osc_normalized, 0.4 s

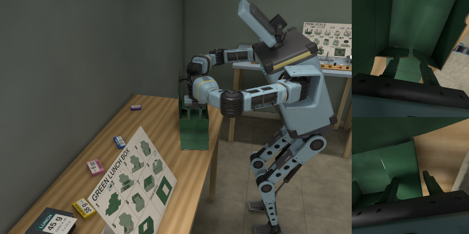R 519 -95 81, 1 0 -100, 3 -100 0, 59. L 519 110 90, 1 0 -100, -100 -2 -1, 49. Base. Camera 550 1523 904, 4 -87 -50, -100 -4 -2

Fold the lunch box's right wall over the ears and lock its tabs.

[-0.001, -0.051, -0.131, 0.004, -0.001, 0.000, 0.25, 0.000, 0.000, 0.000, 0.000, 0.000, 0.000, 0.08, 0.000, 0.000, 0.000]
